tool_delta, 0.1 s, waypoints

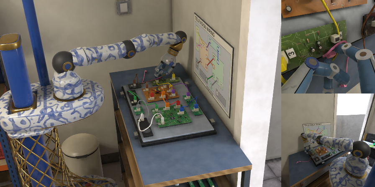R 46 1007 1975, -47 86 -17, -80 -34 49, 31, tips 0 28 103, 18 10 147, -18 11 147. Base. Camera 1053, -3 49 87, 100 6 0

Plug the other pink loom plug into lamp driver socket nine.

R500500500500499499499t500500500i500500500m500500500 B500500500
